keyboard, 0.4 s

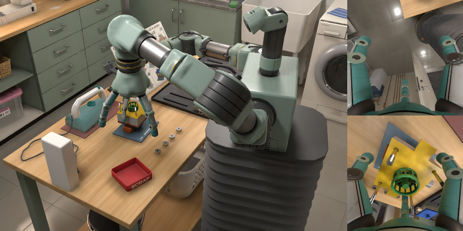R -185 959 1422, 0 100 0, 43 0 90, 138, tips 0 -77 147, 66 38 147, -67 38 147. L -108 584 828, 0 100 0, 28 0 96, 142, tips 0 82 147, 71 -41 147, -71 -41 147. Base. Camera 1060, 0 57 82, 100 0 0

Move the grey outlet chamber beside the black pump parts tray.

R> x15 thumb 0 6 0 index -7 -4 0 middle 8 -4 1
